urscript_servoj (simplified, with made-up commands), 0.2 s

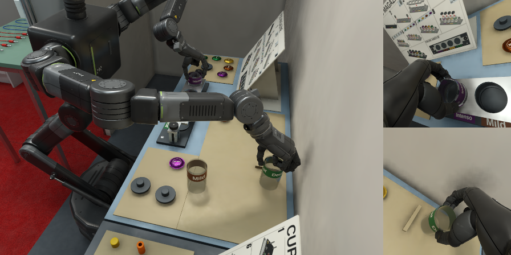R joints 104 29 -106 54 -95 50 -150, 726 -246 83, 0 1 -100, 100 1 0, 54, tips 15 13 124, 24 81 126, 7 81 125, -10 41 66, -21 39 59. L joints 127 36 -118 136 70 -89 129, 397 163 96, 1 0 -100, -86 -50 -1, 48, tips 15 -15 124, 23 -78 125, 6 -79 125, -10 -43 56, -22 -42 51. Torso joints 224. Base. Camera 630 -805 660, -19 74 -65, 97 25 0
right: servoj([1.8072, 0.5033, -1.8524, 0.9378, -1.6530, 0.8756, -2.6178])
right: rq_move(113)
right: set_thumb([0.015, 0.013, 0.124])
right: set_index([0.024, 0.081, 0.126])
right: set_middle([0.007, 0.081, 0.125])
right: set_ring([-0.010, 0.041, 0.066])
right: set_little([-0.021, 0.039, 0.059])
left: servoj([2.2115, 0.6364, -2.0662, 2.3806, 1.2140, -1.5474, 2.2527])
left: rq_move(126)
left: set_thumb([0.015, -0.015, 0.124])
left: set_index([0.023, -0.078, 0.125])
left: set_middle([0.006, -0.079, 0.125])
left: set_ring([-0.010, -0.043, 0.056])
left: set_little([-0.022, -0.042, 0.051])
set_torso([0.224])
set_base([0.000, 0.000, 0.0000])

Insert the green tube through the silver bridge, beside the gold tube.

right: servoj([1.8061, 0.5017, -1.8518, 0.9341, -1.6515, 0.8755, -2.6203])
right: rq_move(115)
right: set_thumb([0.015, 0.012, 0.124])
right: set_index([0.024, 0.076, 0.126])
right: set_middle([0.007, 0.082, 0.125])
left: servoj([2.2064, 0.6258, -2.0638, 2.3746, 1.2150, -1.5486, 2.2585])
left: rq_move(165)
left: set_thumb([0.018, -0.060, 0.109])
left: set_index([0.021, -0.053, 0.119])
left: set_middle([0.006, -0.056, 0.117])
left: set_ring([-0.011, -0.043, 0.055])
left: set_little([-0.021, -0.041, 0.051])
set_base([0.000, 0.000, 0.0002])
